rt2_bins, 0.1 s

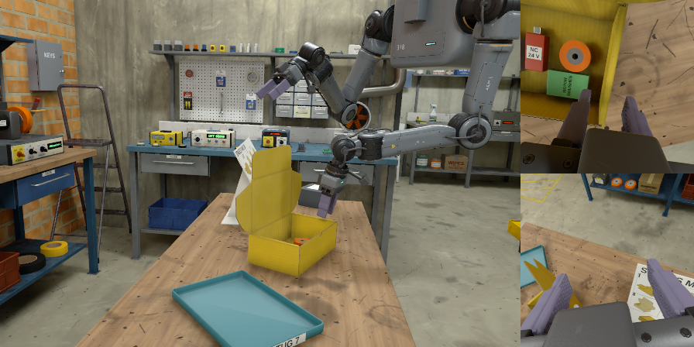R 524 -180 460, 77 0 -64, 0 -100 0, 94. L 401 23 111, 12 -17 -98, -81 -58 0, 40. Base. Camera 1071 1101 482, -38 -90 -20, -93 38 3

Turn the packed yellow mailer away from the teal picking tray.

0 128 128 128 128 128 128 1 128 128 124 128 128 128 146 128 128 128
